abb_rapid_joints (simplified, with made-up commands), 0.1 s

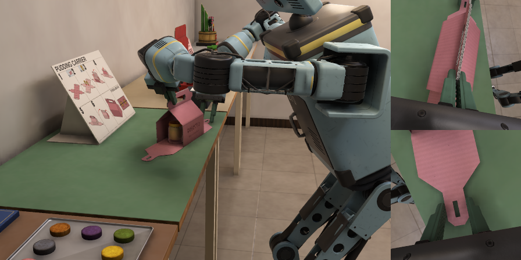R joints 33 108 -38 127 -71 36 -46, 347 -396 15, 19 37 -91, 88 -48 -1, 33. L joints 119 1 -89 67 -58 71 -58, 488 -145 151, -29 -51 -81, -87 48 1, 4. Torso joints 411. Base. Camera 524 1391 517, -7 -95 -29, -100 7 0
T_ROB_R: MoveAbsJ [33.0,108.2,-37.7,126.7,-70.9,35.8,-46.2], v10, fine, tool0;
T_ROB_R: g_MoveTo 33.4;
T_ROB_L: MoveAbsJ [119.0,1.0,-89.3,66.8,-58.0,71.3,-57.5], v10, fine, tool0;
T_ROB_L: g_MoveTo 3.6;
Set_torso [410.5];
Set_base [0.0,0.0,0.0];

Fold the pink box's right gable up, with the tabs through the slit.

T_ROB_R: MoveAbsJ [33.0,108.0,-37.7,126.5,-70.6,36.1,-46.6], v10, fine, tool0;
T_ROB_R: g_MoveTo 24.6;
T_ROB_L: MoveAbsJ [118.8,0.5,-89.8,66.6,-58.4,71.3,-57.5], v40, fine, tool0;
T_ROB_L: g_MoveTo 0.0;
Set_base [-0.1,0.0,0.0];
